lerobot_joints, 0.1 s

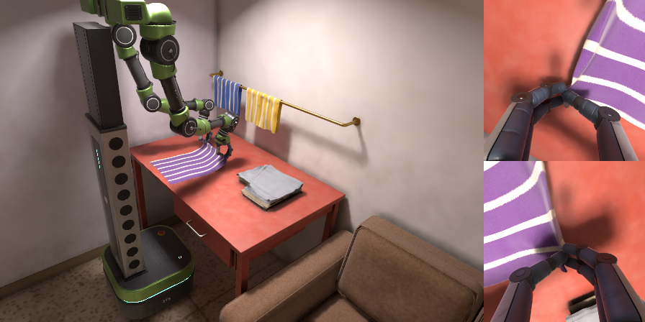R joints -14 11 76 15 -110 26, 496 -99 844, 22 1 -98, 96 -20 21, 0, tips 0 -4 141, 12 6 144, -12 6 144. L joints -9 11 75 14 -110 26, 508 137 845, 22 1 -98, -94 -28 -21, 0, tips 0 5 141, 12 -7 144, -12 -7 144. Torso joints 758. Base. Camera -485 -1534 1747, 54 70 -47, 80 -59 4
{"right_j1.pos": -13.5, "right_j2.pos": 10.5, "right_j3.pos": 75.8, "right_j4.pos": 14.8, "right_j5.pos": -110.1, "right_j6.pos": 26.1, "right_grip.pos": 0, "right_thumb_x.pos": 0.0, "right_thumb_y.pos": -4.1, "right_thumb_z.pos": 140.9, "right_index_x.pos": 11.5, "right_index_y.pos": 5.8, "right_index_z.pos": 144.0, "right_middle_x.pos": -11.5, "right_middle_y.pos": 5.9, "right_middle_z.pos": 144.1, "left_j1.pos": -8.6, "left_j2.pos": 11.0, "left_j3.pos": 75.2, "left_j4.pos": 14.4, "left_j5.pos": -110.0, "left_j6.pos": 25.8, "left_grip.pos": 0, "left_thumb_x.pos": 0.0, "left_thumb_y.pos": 5.5, "left_thumb_z.pos": 141.2, "left_index_x.pos": 11.5, "left_index_y.pos": -6.5, "left_index_z.pos": 144.0, "left_middle_x.pos": -11.5, "left_middle_y.pos": -7.3, "left_middle_z.pos": 144.1, "t1.pos": 757.9, "forward.pos": 0.0, "left.pos": 0.0, "turn_left.pos": 0.0}

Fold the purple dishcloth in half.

{"right_j1.pos": -13.9, "right_j2.pos": 8.9, "right_j3.pos": 79.2, "right_j4.pos": 14.6, "right_j5.pos": -110.4, "right_j6.pos": 26.6, "right_grip.pos": 0, "right_thumb_x.pos": 0.0, "right_thumb_y.pos": 8.7, "right_thumb_z.pos": 134.1, "right_index_x.pos": 11.5, "right_index_y.pos": -6.7, "right_index_z.pos": 138.2, "right_middle_x.pos": -11.5, "right_middle_y.pos": -5.9, "right_middle_z.pos": 138.8, "left_j1.pos": -8.8, "left_j2.pos": 9.4, "left_j3.pos": 78.6, "left_j4.pos": 14.0, "left_j5.pos": -110.5, "left_j6.pos": 25.7, "left_grip.pos": 0, "left_thumb_x.pos": 0.0, "left_thumb_y.pos": -8.2, "left_thumb_z.pos": 133.8, "left_index_x.pos": 11.5, "left_index_y.pos": 4.7, "left_index_z.pos": 138.1, "left_middle_x.pos": -11.5, "left_middle_y.pos": 4.7, "left_middle_z.pos": 138.6, "t1.pos": 757.9, "forward.pos": 0.1, "left.pos": -0.1, "turn_left.pos": 0.0}
